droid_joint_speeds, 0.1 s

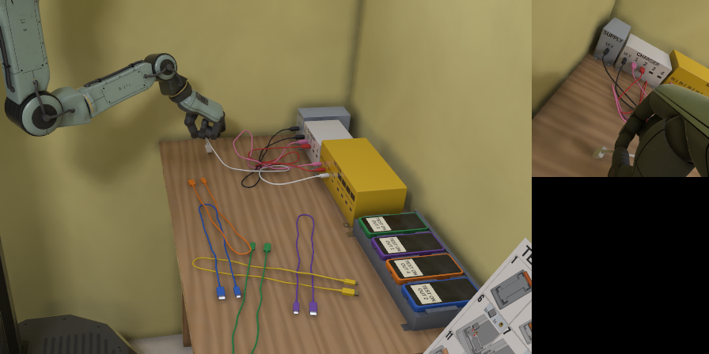R joints -31 -5 106 -18 -69 44, 498 211 67, 0 14 -99, 99 -15 -2, 0, tips 23 48 130, 26 63 132, 8 54 76, -13 51 68. Torso joints 761. Base. Camera 269 -1333 830, 22 84 -49, 97 -23 5

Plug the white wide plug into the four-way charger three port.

[0.05, -0.06, -0.05, 0.02, 0.12, -0.02, 1.00, 0.000, 0.000, 0.000, 0.000, 0.000, 0.000, 0.000, 0.000, 0.000, 0.000, 0.000, 0.000, 0.000, 0.000, 0.000, 0.00]
